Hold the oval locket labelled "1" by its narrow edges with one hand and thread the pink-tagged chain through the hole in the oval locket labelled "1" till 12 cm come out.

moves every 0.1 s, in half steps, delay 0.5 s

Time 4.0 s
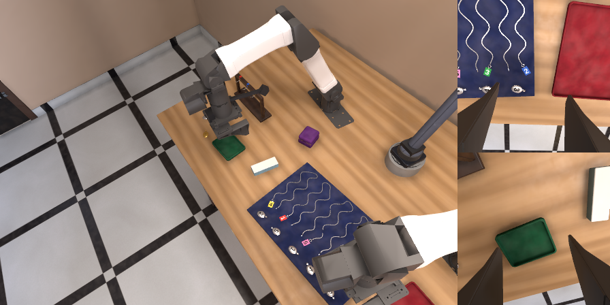C557 R473692401503600501540499408075 L545681288501600501540501408075

hold
L498500501500502500500
L494502501500506500496
L486504504500514500500
L475508505501522502493
L467514510501530502500
L459518513500538504496
L454520516500542504500
L452520517501542506496
L450522518503542505500
L448524519503544505496
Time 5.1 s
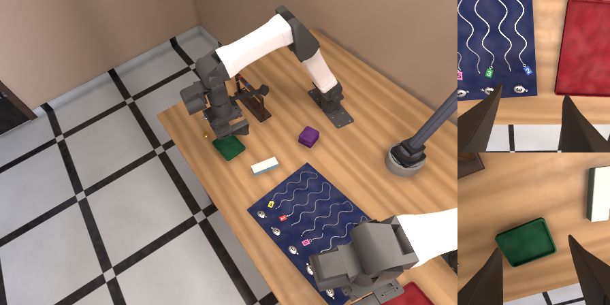C557 R473692401503600501540499408075 L543682288500600501532501405068

L447526520500544504500
L448524522500544504496
L447524524500544504500
L450524525501544506496
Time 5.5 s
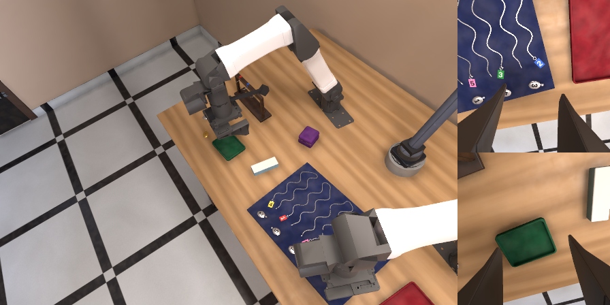C557 R473692401503600501540499408075 L536685290499600501511501401060

L450524529501544506500
L452526533502544503496
L449528535502544503500
L450530534500542504500
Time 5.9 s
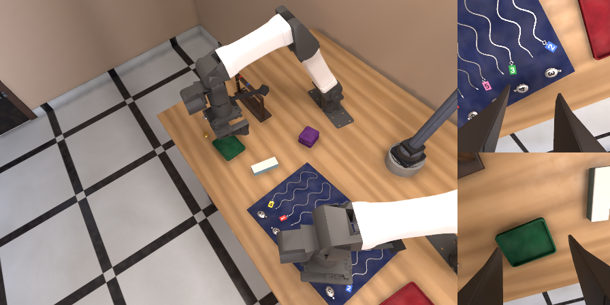C557 R473692401503600501540499408075 L527690294497600502480502402052

L449532535500536504500
L448538538502530503500
L446544539502522503500
L450544537501516502500
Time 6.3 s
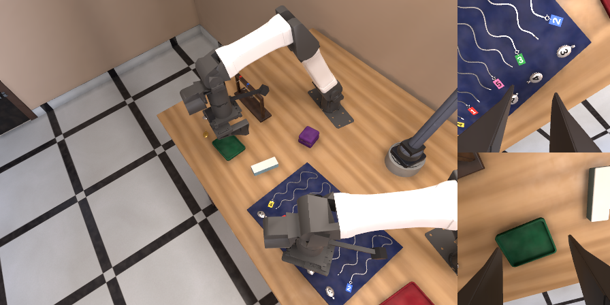C557 R473692401503600501540499408075 L519694299495600504455501411044

L458538532
L467530522
L479520515
hold
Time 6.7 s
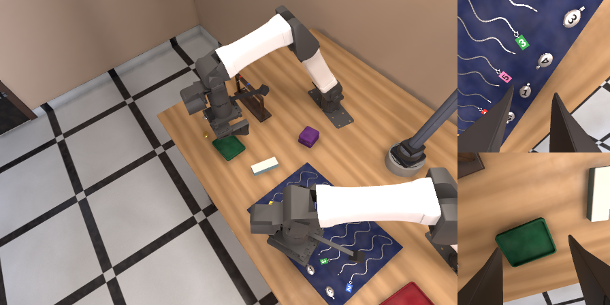C557 R473692401503600501540499408075 L511700305494600505437500422044

hold
hold
L496514509501502502497
L498524513505504504496
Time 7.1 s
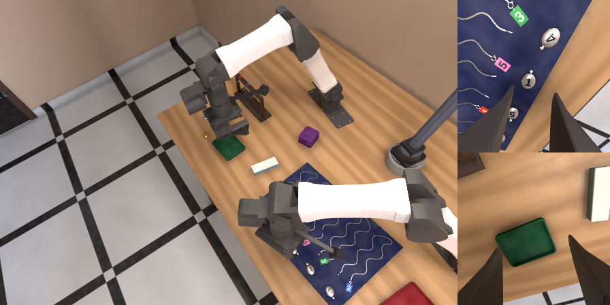C557 R473692401503600501540499408075 L505705309494600505434500425044

L503536517506506506500
L507538517506508506500
L504526514505508509500
L499516510
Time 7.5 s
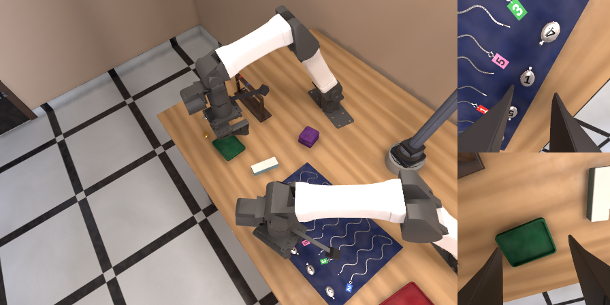C557 R473692401503600501540499408075 L503706309493600505433499425041

L498508508
L497506506
hold
hold
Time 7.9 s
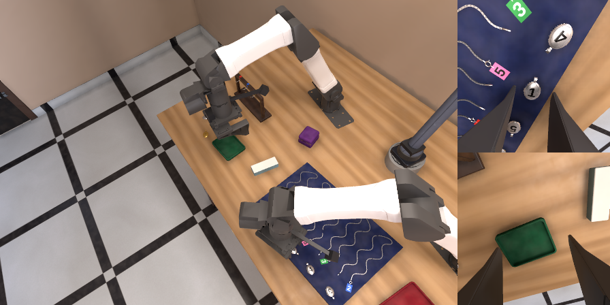C557 R473692401503600501540499408075 L505715311492599508431501427040

L492504510502502503497
L487506513
L487508513503502505497
L485510514
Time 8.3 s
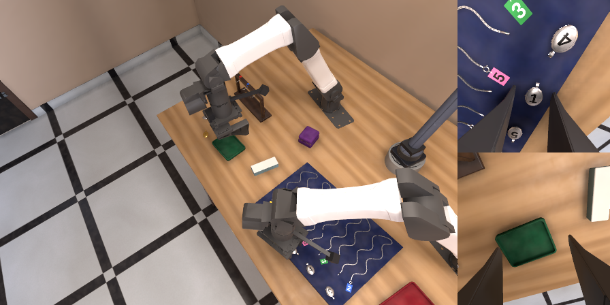C557 R473692401503600501540499408075 L505716311491599508431500428040

L486512511502500503497
hold
L488510512504502502497
hold
L488512512504502502497
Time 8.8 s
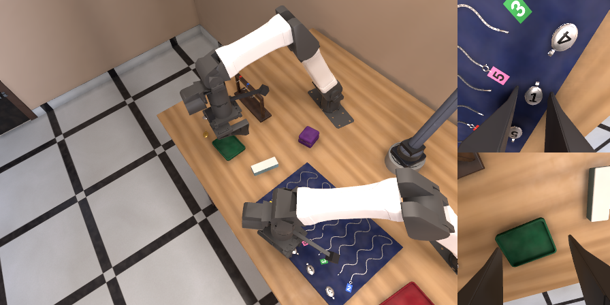C557 R473692401503600501540499408075 L504716311490599508431499428034

hold
L490510511504502502497
hold
L491512512504502502497
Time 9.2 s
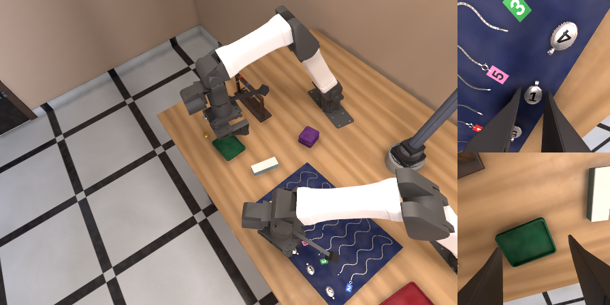C557 R473692401503600501540499408075 L504716311490599508431499428028

hold
L491512512503502501497
hold
hold
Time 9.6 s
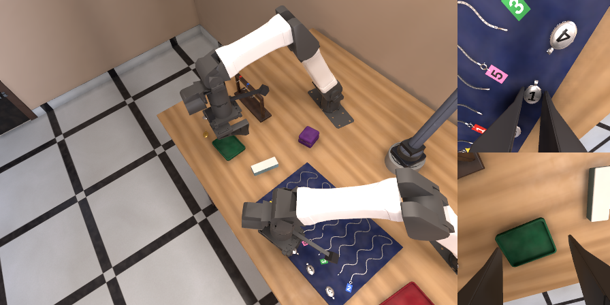C557 R473692401503600501540499408075 L504716311490599508431499428022

hold
hold
L493504511
L494494510504502502500
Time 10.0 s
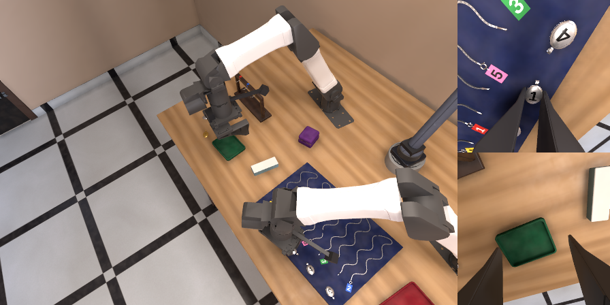C557 R473692401503600501540499408075 L504716311490599508431499428018

L493480509503504505500
L492466507503506510500
L492450502503510517500
L492440498504514526500
L495442496502518536500
L496452493502520538500
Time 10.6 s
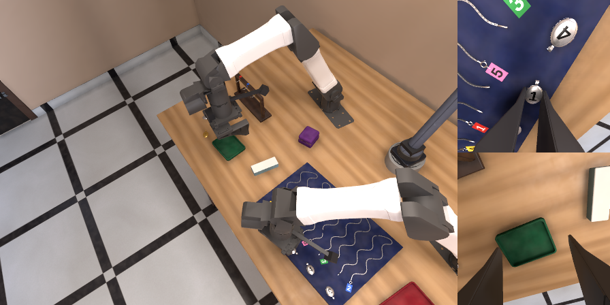C557 R473692401503600501540499408075 L503715312489599508431499428018

L498460489500520539500
R500500500 L497466488500520539500
R503500494 L499468487499520538500
R507500484501504502494 L496466486497518539500
